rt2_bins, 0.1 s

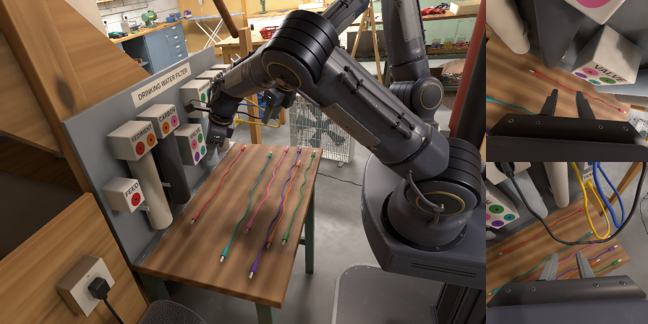R 469 -127 232, 45 -18 -88, -42 -91 -2, 35. L 613 41 194, 46 -6 -89, 30 -93 22, 35. Base. Camera 213 716 613, 34 -78 -52, -94 -33 -12

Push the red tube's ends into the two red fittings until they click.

0 134 131 111 124 126 122 174 126 136 117 129 130 133 174 128 128 128
